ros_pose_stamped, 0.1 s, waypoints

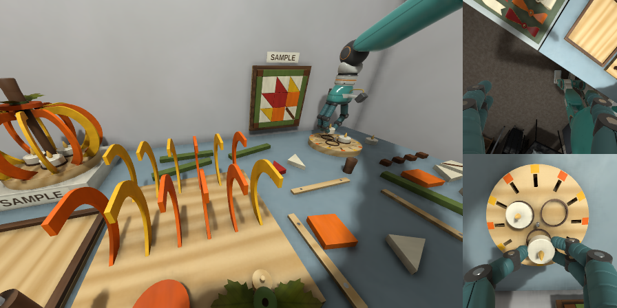R 294 -723 44, 0 1 -100, 45 89 1, 29, tips 0 -23 145, 12 23 147, -12 23 146. L 299 370 316, 0 0 -100, 0 -100 0, 126, tips 0 75 145, 12 -74 147, -12 -74 147. Base. Head -46 29. Camera 171 -65 234, 61 -63 -48, -72 -70 0
right_pose: {position: {x: 0.2935, y: -0.7231, z: 0.0444}, orientation: {x: -0.234, y: -0.972, z: -0.006, w: 0.001}}
right_gripper: {position: 0.0291}
right_thumb: {thumb_x: 0.0000, thumb_y: -0.0233, thumb_z: 0.1448}
right_index: {index_x: 0.0115, index_y: 0.0227, index_z: 0.1465}
right_middle: {middle_x: -0.0115, middle_y: 0.0230, middle_z: 0.1463}
left_pose: {position: {x: 0.2991, y: 0.3704, z: 0.3163}, orientation: {x: 1.000, y: 0.001, z: 0.002, w: 0.001}}
left_gripper: {position: 0.1261}
left_thumb: {thumb_x: 0.0000, thumb_y: 0.0751, thumb_z: 0.1454}
left_index: {index_x: 0.0115, index_y: -0.0740, index_z: 0.1466}
left_middle: {middle_x: -0.0115, middle_y: -0.0740, middle_z: 0.1466}
base: {forward: 0.0000, left: 0.0000, turn_left: 0.000}
head: {pan: -0.799, tilt: 0.499}

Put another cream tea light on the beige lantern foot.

right_pose: {position: {x: 0.2923, y: -0.7251, z: 0.0405}, orientation: {x: -0.235, y: -0.972, z: -0.003, w: 0.001}}
right_gripper: {position: 0.0146}
right_thumb: {thumb_x: 0.0000, thumb_y: -0.0126, thumb_z: 0.1410}
right_index: {index_x: 0.0115, index_y: 0.0155, index_z: 0.1442}
right_middle: {middle_x: -0.0115, middle_y: 0.0159, middle_z: 0.1441}
left_pose: {position: {x: 0.2994, y: 0.3703, z: 0.3167}, orientation: {x: 1.000, y: 0.001, z: 0.000, w: 0.001}}
base: {forward: 0.0000, left: 0.0001, turn_left: 0.000}
head: {pan: -0.791, tilt: 0.499}
